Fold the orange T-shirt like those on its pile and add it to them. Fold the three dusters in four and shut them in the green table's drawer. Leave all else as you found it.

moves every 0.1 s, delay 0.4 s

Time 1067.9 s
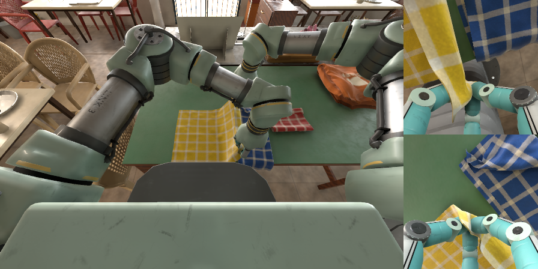C558 R543607374500598520526520406000t500491643i506504643m493503643e597533319 L540614305500600500598500518000t500508643i505497642m494499642e475539324 E500558

B501541498
B501546498
B501542499
B501529499
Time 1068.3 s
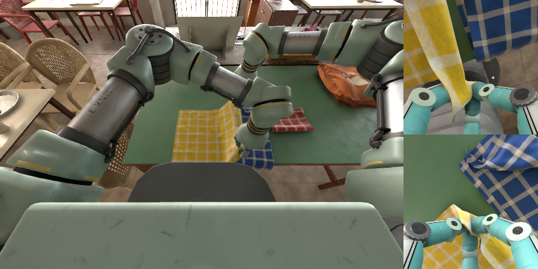C558 R543607374499598520526520406000t500491643i506504643m493503643e595533319 L539614305500600500598501518000t500508643i505497642m494499642e472539324 E500558

hold
hold
hold
hold
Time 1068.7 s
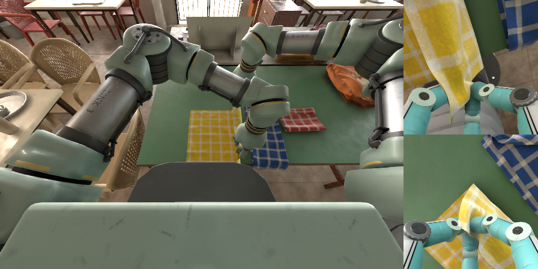C558 R543606374501598521526520406000t500491643i506504643m493503643e598533319 L540613306501600500598499518000t500508643i505497642m494499642e475539324 E500558

hold
hold
hold
hold
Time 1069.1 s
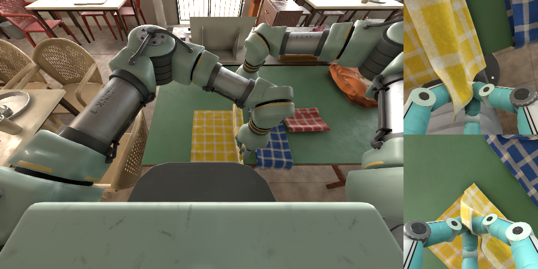C558 R544607374499598520526520405000t500491643i506504643m493503643e597533318 L540614305500600500598500518000t500508643i505497642m494499642e474539324 E500558

hold
hold
hold
hold
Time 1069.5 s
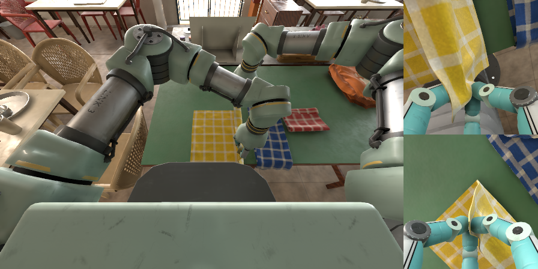C558 R543607374500598520526520406000t500491643i506504643m493503643e597533319 L540614306500600500598500518000t500508643i505497642m494499642e475539324 E500558

hold
hold
hold
hold
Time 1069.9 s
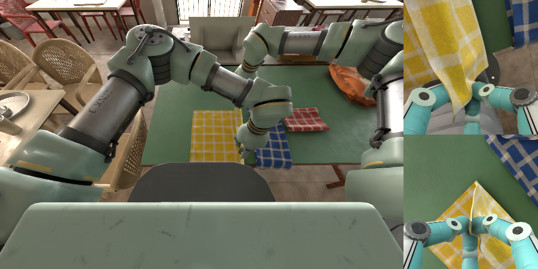C558 R543607374500598520526520406000t500491643i506504643m493503643e596533319 L540614305500600500598500518000t500508643i505497642m494499642e474539324 E500558

hold
hold
hold
hold
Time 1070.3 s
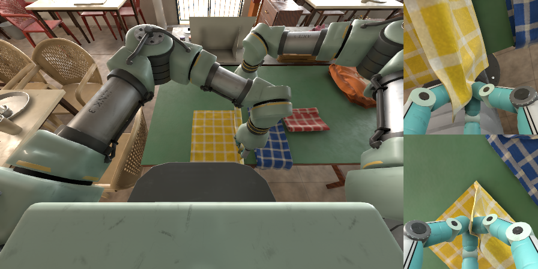C558 R543607374500598520526520406000t500491643i506504643m493503643e597533319 L540614305500600500598500518000t500508643i505497642m494499642e474539324 E500558

R495498499 L495499498500499499500
R489498498501501498500 L491499498500498498500
R481498498502501497500 L485499498500497496500
R474498498502502496500 L480499498500496495500
R471498498502502496500 L476499498500496494500
R470498499502502496500 L475499498500495494500
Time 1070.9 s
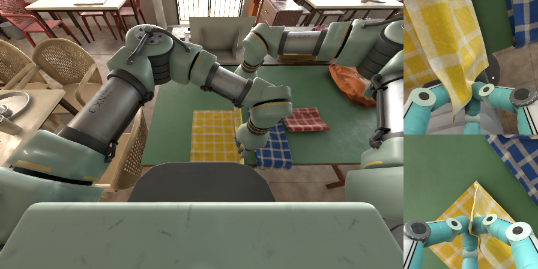C558 R543607374500598520526520406000t500491643i506504643m493503643e596533319 L540614305500600500598500518000t500508643i505497642m494499642e474539324 E500558

R471499499502502495500 L476499498500495494500
R471499498502502495500 L477500498499495494500
R472501498502502495500 L478501498499496494500
R472504498501501495500 L477504498499496494500
